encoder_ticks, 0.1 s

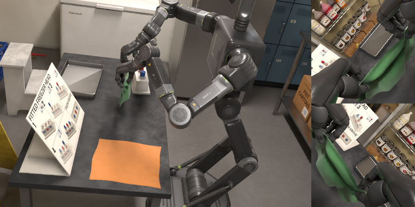R joints 91 40 -96 114 -125 66 -115, 474 -89 188, 1 0 -100, 95 30 0, 1, tips 15 30 124, 20 45 124, 4 47 125, -12 47 122, -28 49 110. L joints 48 23 -41 110 37 -94 28, 483 79 187, 0 0 -100, -92 40 0, 0, tips 15 -38 126, 21 -54 126, 4 -52 127, -13 -47 122, -27 -49 110. Torso joints 388. Base. Camera 507 1497 1033, -11 -83 -55, -99 3 14
3084,2503,954,3343,624,2800,743,1,15,30,124,20,45,124,4,47,125,-12,47,122,-28,49,110,2594,2315,1587,3303,2466,981,2371,0,15,-38,126,21,-54,126,4,-52,127,-13,-47,122,-27,-49,110,388,0,0,2048

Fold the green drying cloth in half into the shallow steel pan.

3084,2501,954,3342,624,2802,744,0,15,38,122,20,43,123,5,45,124,-12,47,122,-28,49,110,2593,2317,1588,3305,2467,982,2370,0,16,-50,122,21,-46,124,4,-47,124,-13,-47,121,-27,-49,110,388,30,-48,2048
